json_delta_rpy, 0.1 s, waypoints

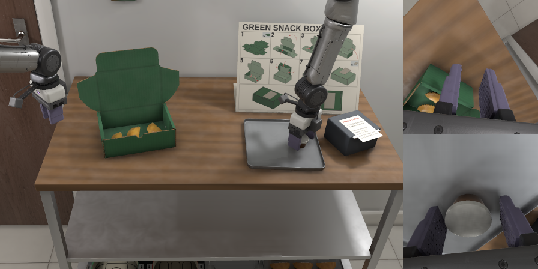R -84 -492 27, 0 0 -100, 52 -85 0, 68. L 19 232 154, 0 0 -100, 86 50 0, 26. Base. Camera -1102 105 903, 77 -21 -61, -25 -97 2

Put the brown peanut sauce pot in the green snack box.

{"right": {"position": {"x": -0.2, "y": -1.2, "z": 0.5}, "rotation": {"roll": -0.1, "pitch": 0.0, "yaw": 0.0}, "grip": 0.49}, "left": {"position": {"x": 0.8, "y": -1.0, "z": -1.0}}, "base": {"forward": -0.1, "left": 0.0, "turn_left": 0.0}}
